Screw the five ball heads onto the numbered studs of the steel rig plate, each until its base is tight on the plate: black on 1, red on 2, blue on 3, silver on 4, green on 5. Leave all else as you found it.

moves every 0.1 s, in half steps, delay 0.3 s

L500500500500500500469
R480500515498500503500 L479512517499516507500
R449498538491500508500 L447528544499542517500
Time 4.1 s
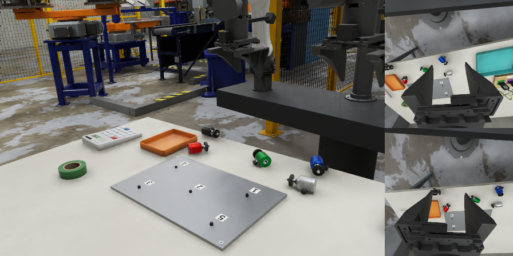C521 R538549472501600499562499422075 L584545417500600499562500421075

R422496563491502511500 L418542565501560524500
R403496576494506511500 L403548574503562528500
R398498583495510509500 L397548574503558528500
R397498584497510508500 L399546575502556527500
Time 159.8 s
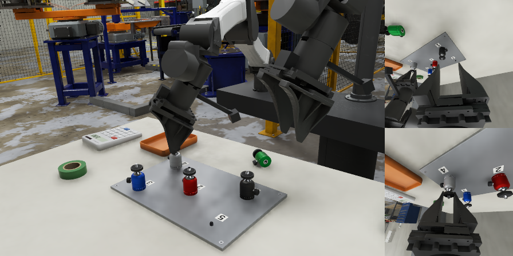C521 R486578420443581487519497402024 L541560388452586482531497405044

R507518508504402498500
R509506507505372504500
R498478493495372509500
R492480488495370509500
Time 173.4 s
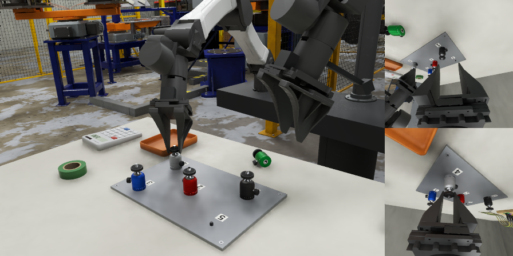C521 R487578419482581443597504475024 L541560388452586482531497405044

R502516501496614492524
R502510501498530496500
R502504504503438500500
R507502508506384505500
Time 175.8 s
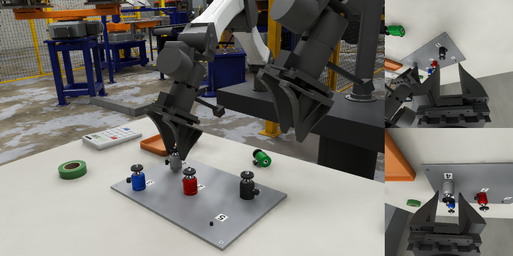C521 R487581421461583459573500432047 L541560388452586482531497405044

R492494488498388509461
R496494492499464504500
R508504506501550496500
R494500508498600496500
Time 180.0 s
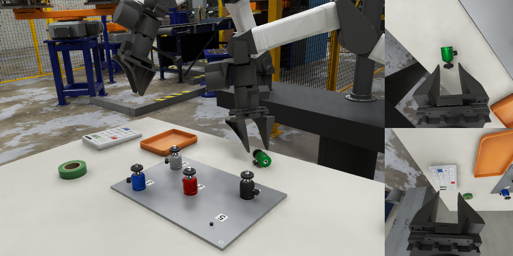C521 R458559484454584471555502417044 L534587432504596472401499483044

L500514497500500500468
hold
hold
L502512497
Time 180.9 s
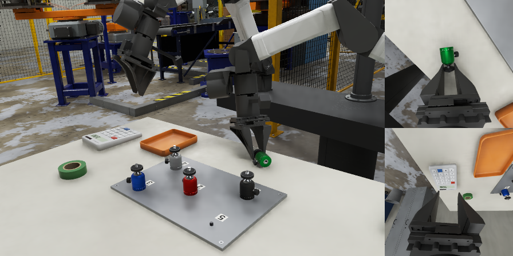C521 R457559484454584471555502417044 L534590432502596472401498483024

L447418458558480539500
L441432453568476544500
L439446451570474543500
L442460451572474545500
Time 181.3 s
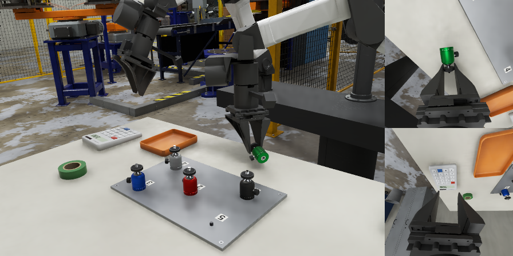C521 R457559484454584471555502417044 L530583428495600493404493475024

L445472451573474543500
L447488450576472543500
L448502453574472541500
L460508463565478537500
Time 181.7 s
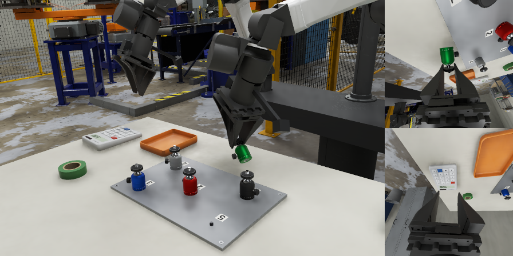C521 R458559484454584471555502417044 L519576419465587536413485452024

L473510473550484530500
L488518486530490517500
L501530498
L505528504
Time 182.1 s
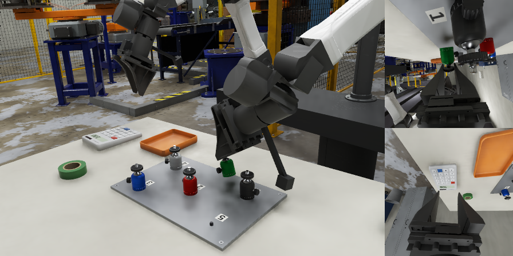C521 R458559484454584471555502417044 L510578411439551560426492433024

L506522502504502498520
hold
hold
L505516507
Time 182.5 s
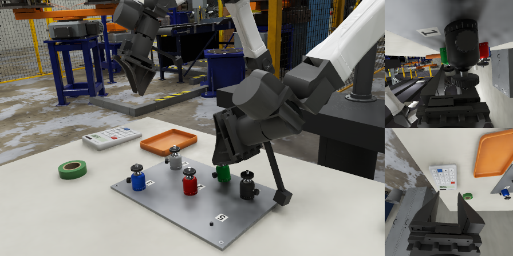C521 R458559484454584471555502417044 L508580409434543562429494430024

L505514504501496496500
L501500498496472492500
L501482496491444485500
L500468497488424480500
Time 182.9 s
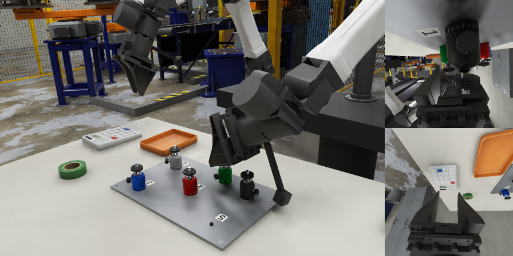C521 R458559484454584471555502417044 L508580410435543562429494430044

L497464495488414480500
L497474490492412478500
L503490490497412475500
L506504492500422474500
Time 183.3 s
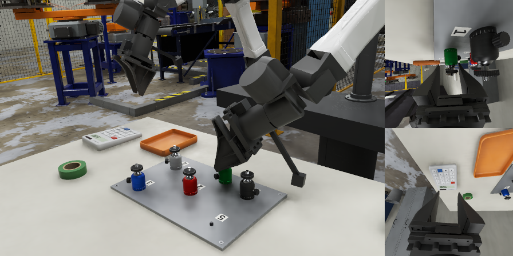C521 R458559484454584471555502417044 L509580409423556531460497408044

L502506497503438480500
L497508500502464488500
hold
hold
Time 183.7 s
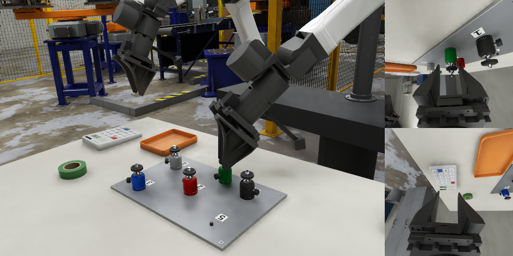C521 R458559484454584471555502417044 L511580407430570487515497401044

L503514502
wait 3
L502520494501500498500
L503528487503502500500
L503538490
L506546492
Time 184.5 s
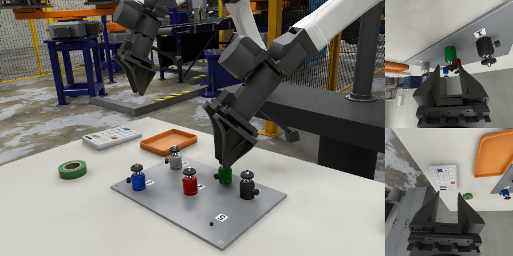C521 R458559484454584471555502417044 L510579407433572481525497403044

L507544495
L507538495
hold
hold
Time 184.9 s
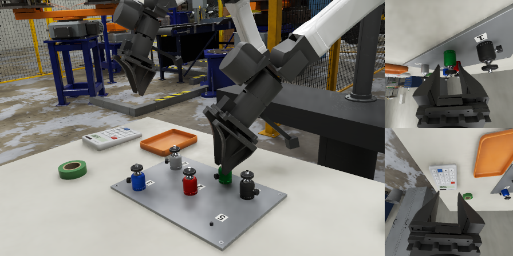C521 R458559484454584471555502417044 L510583405432571482524498403044

hold
L504518495500500497468
hold
L504516495
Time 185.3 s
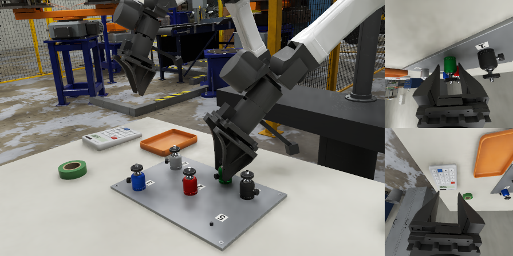C521 R458559484454584471555502417044 L510586405432571482524498403044

hold
L501502480500492500500
L495480452500478500500
L485466419498466499500
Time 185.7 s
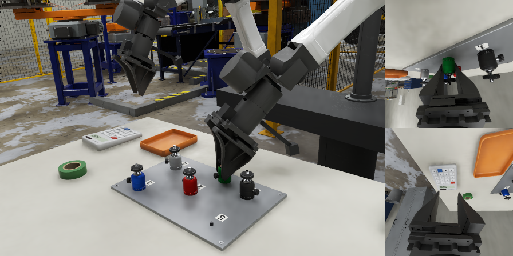C521 R458559484454584471555502417044 L510586405432571482524498403027

L469460391499460502500
L463468376499458504500
L466482370499456504500
L473500384499458502500
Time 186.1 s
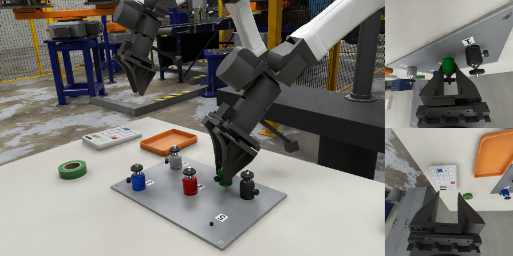C521 R458559484454584471555502417044 L509583395437573472538497408027

L482516404499462502500
L493522435500472500500
L497516465
hold
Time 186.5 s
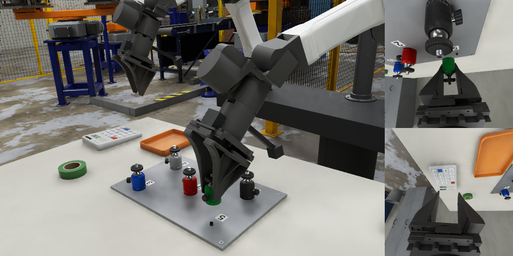C521 R458559484454584471555502417044 L503580373446571456562498421027

hold
hold
hold
hold
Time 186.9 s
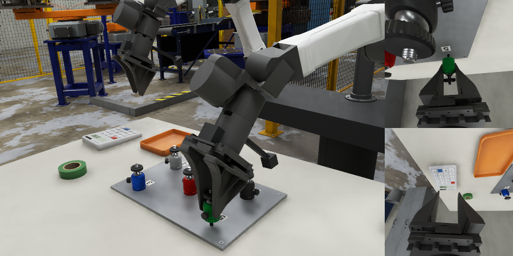C521 R458559484454584471555502417044 L503583367450572452568498426027

hold
L497488495499498507500
L495480493500500510500
L500498497501500506500
L502512497500500503500
L501512496500498503500
L505516497
L507518498
